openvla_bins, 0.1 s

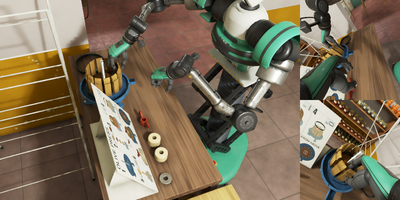R -144 -148 1269, -1 70 72, -95 22 -22, 10, tips 15 33 124, 23 59 126, 7 59 125, -10 43 56, -22 41 51. L 53 -56 1194, -3 67 74, 74 51 -44, 36, tips 15 -21 124, 24 -72 126, 7 -72 126, -10 -40 66, -21 -39 60. Base. Camera 1018, 2 -67 -74

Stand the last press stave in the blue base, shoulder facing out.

128 129 128 128 128 128 0 128 127 128 128 128 128 128 128 128 128 128 128 128 128 128 128 128 128 128 128 128 96 128 128 128 128 128 128 128 128 128 128 128 128 128 128 128 128 128 128
